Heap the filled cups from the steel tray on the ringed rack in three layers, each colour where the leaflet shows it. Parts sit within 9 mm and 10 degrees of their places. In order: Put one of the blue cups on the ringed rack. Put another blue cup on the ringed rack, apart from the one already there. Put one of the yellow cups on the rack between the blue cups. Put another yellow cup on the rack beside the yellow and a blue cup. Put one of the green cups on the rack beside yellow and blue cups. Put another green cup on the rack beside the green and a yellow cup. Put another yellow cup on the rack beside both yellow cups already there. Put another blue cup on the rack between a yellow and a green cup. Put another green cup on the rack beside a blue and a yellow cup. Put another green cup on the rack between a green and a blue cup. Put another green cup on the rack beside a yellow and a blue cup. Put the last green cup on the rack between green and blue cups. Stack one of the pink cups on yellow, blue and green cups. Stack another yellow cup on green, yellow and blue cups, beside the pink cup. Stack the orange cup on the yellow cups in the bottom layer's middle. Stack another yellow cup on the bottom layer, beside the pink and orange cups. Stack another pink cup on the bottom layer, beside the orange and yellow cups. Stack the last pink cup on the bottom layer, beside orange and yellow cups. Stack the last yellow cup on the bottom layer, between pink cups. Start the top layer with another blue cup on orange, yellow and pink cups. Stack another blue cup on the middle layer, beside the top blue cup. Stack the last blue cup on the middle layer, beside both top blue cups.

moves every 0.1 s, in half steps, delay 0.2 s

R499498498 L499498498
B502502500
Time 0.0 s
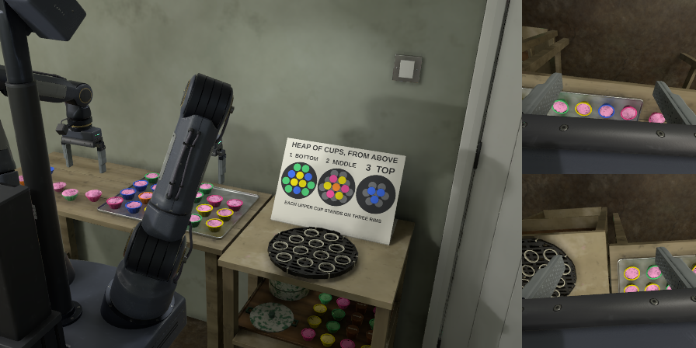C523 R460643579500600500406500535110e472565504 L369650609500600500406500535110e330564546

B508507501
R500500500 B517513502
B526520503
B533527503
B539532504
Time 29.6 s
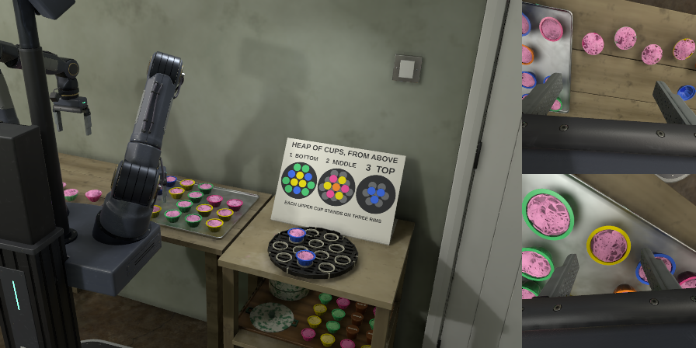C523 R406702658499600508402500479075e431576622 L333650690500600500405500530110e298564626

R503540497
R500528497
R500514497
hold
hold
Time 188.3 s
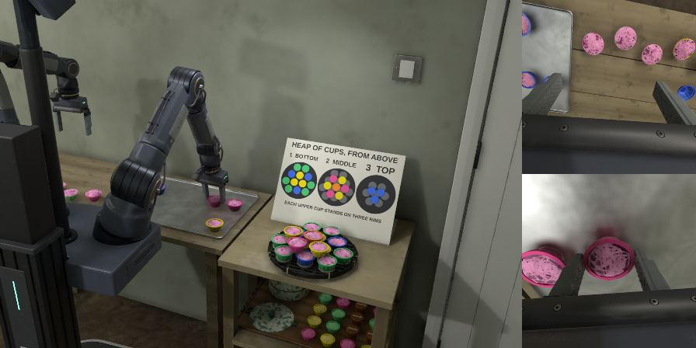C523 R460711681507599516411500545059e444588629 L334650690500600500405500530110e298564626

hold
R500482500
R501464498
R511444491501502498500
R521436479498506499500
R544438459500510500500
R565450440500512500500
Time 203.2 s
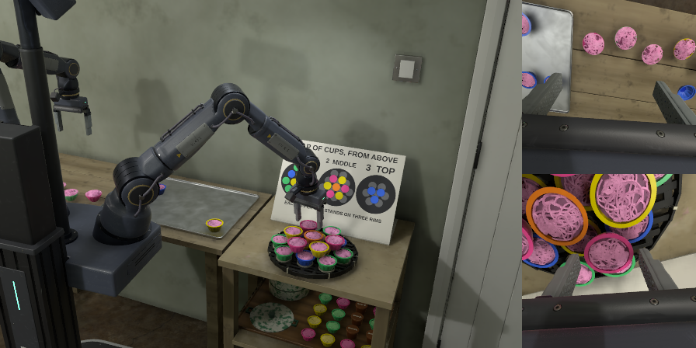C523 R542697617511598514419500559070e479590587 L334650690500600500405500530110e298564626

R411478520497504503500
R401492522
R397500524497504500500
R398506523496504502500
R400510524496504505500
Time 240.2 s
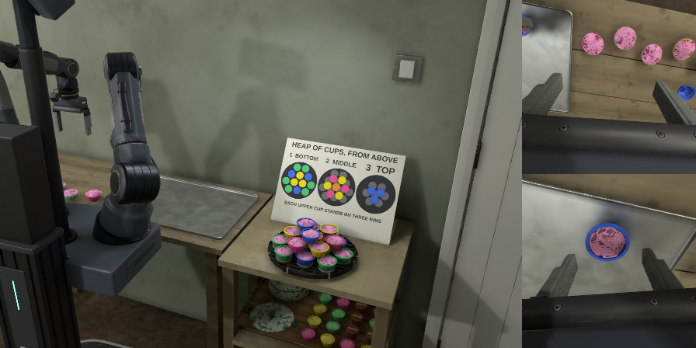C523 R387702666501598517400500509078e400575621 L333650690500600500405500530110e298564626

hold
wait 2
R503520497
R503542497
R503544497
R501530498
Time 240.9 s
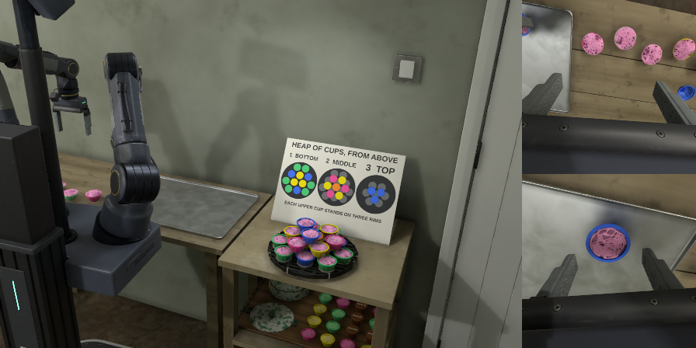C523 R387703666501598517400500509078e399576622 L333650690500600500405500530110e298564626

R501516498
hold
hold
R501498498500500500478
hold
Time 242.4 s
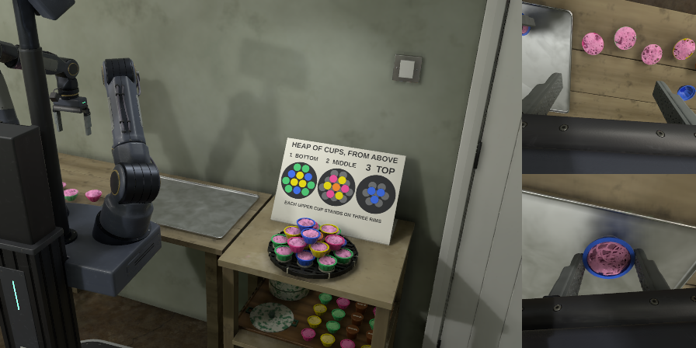C523 R387711666501599517400500509059e396581627 L333650690500600500405500530110e298564626

R503464497
R514444496501502498500
R532434494500506500500
R560438489500508500500
R587450483500512500500
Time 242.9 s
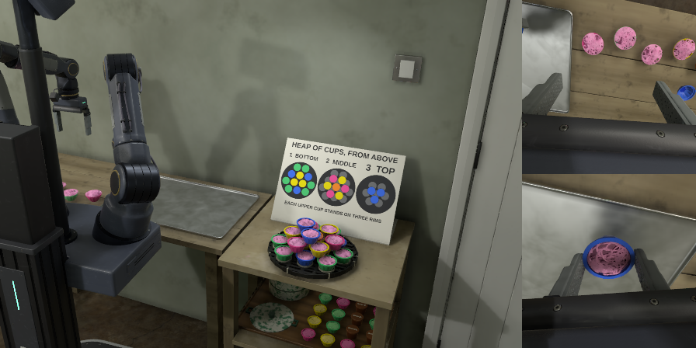C523 R389702666502598518400500510059e399577622 L333650690500600500405500530110e298564626

R602466477500514500500
R610476477500516500500
R609484476500518500500
R607488474498518499500
R607490471500520497500
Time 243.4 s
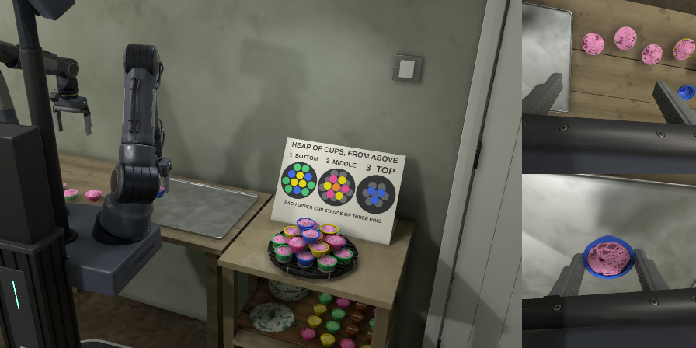C523 R417692661504598517403499524059e420567610 L334650690500600500405500530110e298564626

R609490470501522498500
R609488470500522500500
R608488467500522500500
R607490466500524500500
R608490464500524500500
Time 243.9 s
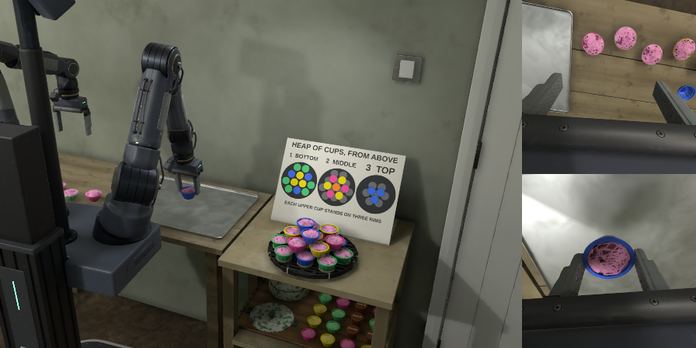C523 R445689653507598516409500542059e435566601 L334650690500600500405500530110e298564626

R604488463500524497500
R604488460500524497500
R604490460500524500500
R602490459500524500500
R605490456500526500500
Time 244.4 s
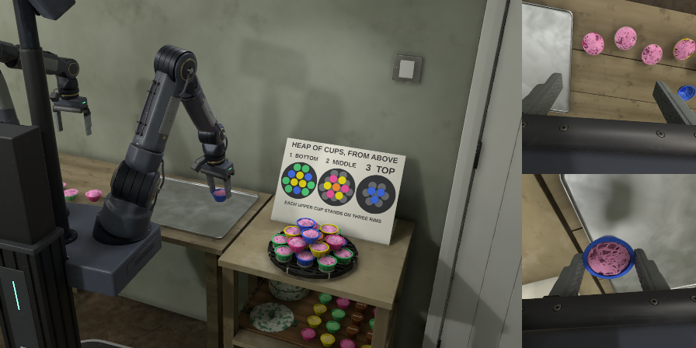C523 R471687645510598514419500559059e443566595 L334650690500600500405500530110e298564626

R605488453500526500500
R603488452500524497500
R600488452500524497500
R599488451500524500500
R597490449500522500500
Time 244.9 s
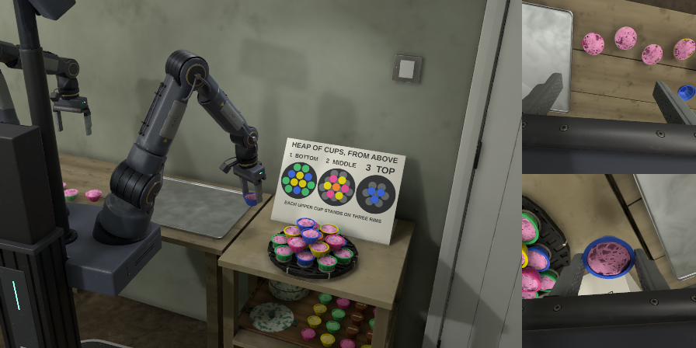C523 R501684632514598511437500577059e452569590 L334650690500600500405500530110e298564626

R597490447500520500500
R598490445498520499500
R596488445500518497500
R593490446501518498500
R594492441500516500500
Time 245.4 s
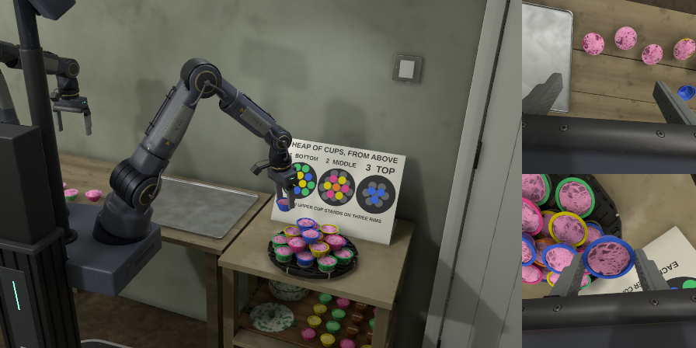C523 R525682619515599508451500587059e460573590 L334650690500600500405500530110e298564626

R594496441500514500500
R583500445501512498500
R569506451500510497500
R549514466
R528518480500502500500
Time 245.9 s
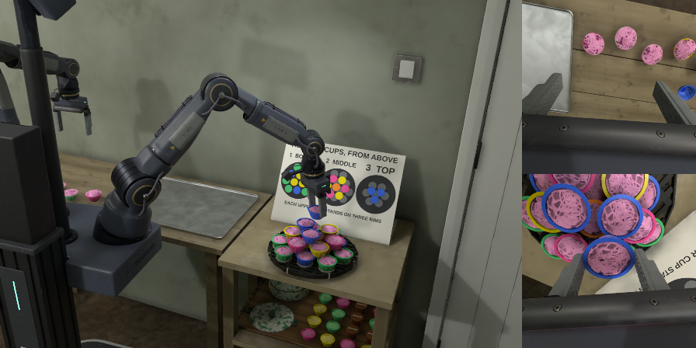C523 R549681605516599507463499593059e472583590 L334650690500600500405500530110e298564626

R514512491500502500500
hold
hold
hold
hold
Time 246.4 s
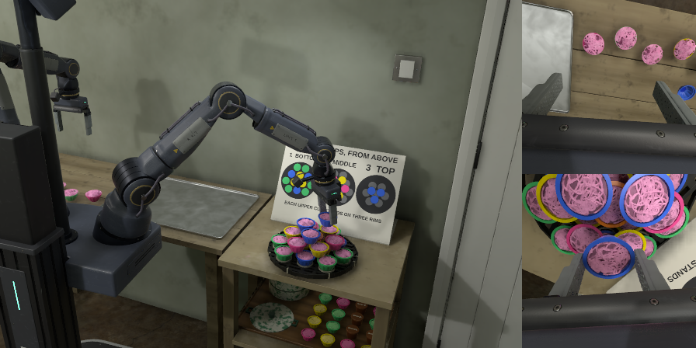C523 R555685601516599506465500594059e477588590 L334650690500600500405500530110e298564626

hold
R496496499
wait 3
R496520499
R496538499
R498542499
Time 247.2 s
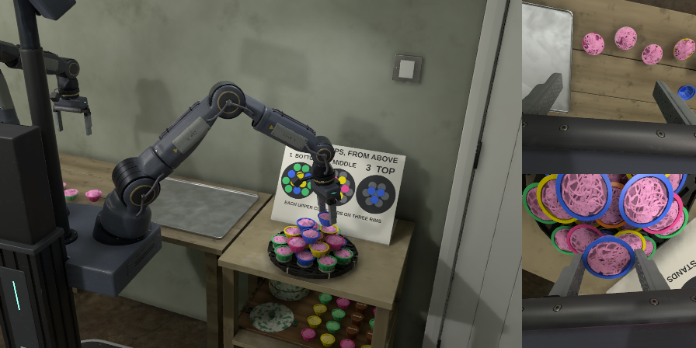C523 R554684601516599506465500594059e477588590 L334650690500600500405500530110e298564626

R498532499
R498520499
R498510499501500498511
hold
hold
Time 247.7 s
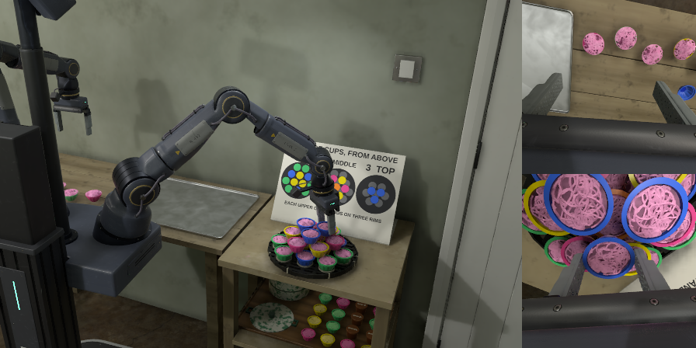C523 R554694601516599506465500594059e480592591 L334650690500600500405500530110e298564626

hold
hold
hold
R498482499
R497466500500500500520
R496448499
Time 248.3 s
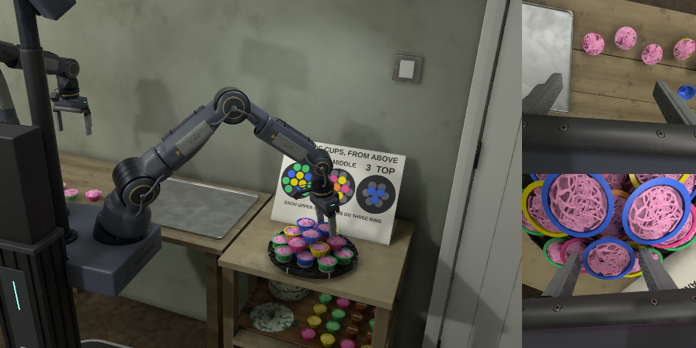C523 R554694601516598506465500594070e480592591 L334650690500600500405500530110e298564626

R491436498
R477424493
R458420487
R439432479
R423448475
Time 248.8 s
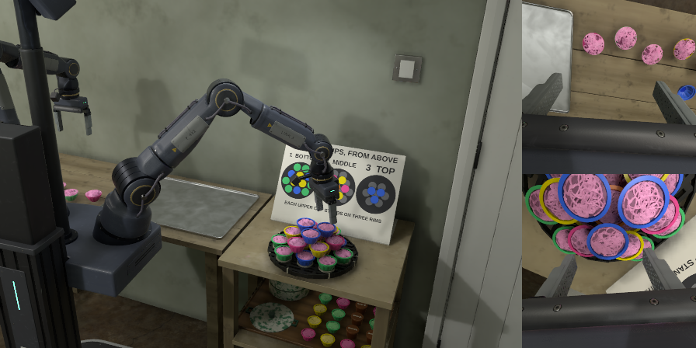C523 R552680601516598506465500594087e474585589 L334650690500600500405500530110e298564626

R415462473
R415472473
R420476476
R431480479
R446484482
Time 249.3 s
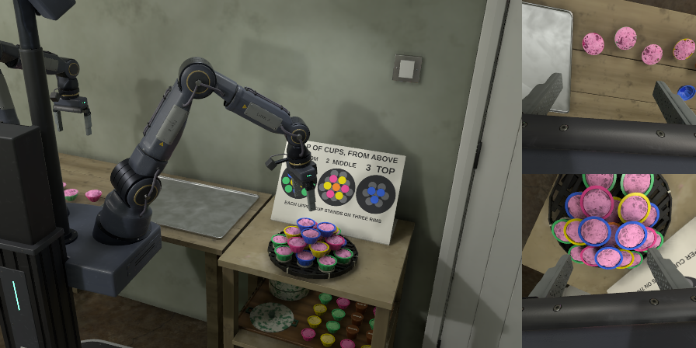C523 R531667594517598506465500594090e454568575 L334650690500600500405500530110e298564626

R462488486
R480492493
hold
hold
R498500499
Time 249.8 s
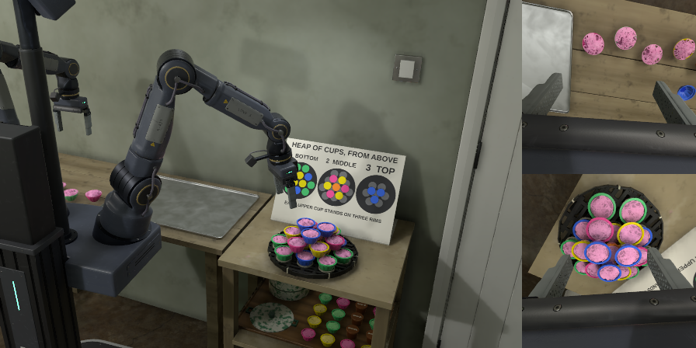C523 R521664591517598506465500594090e447565569 L334650690500600500405500530110e298564626

hold
hold
hold
R500500497
hold
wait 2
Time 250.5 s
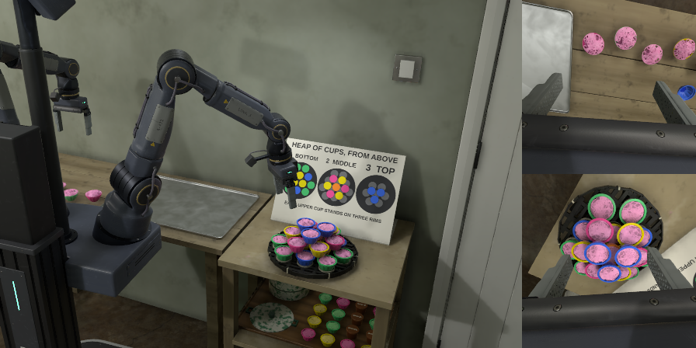C523 R521664591516598506465500594090e447565569 L334650690500600500405500530110e298564626

hold
hold
hold
hold
hold
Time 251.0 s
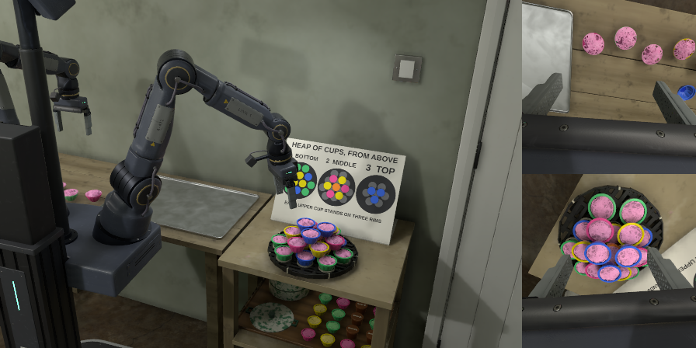C523 R521664591516598506465500594090e447565569 L334650690500600500405500530110e298564626

hold
hold
hold
hold
hold
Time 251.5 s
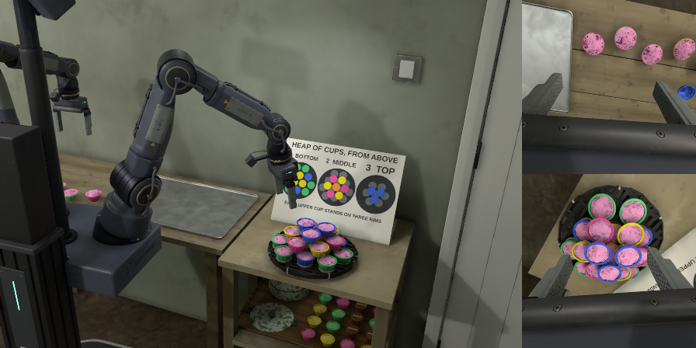C523 R521664591516598506465500594090e447565569 L334650690500600500405500530110e298564626

done
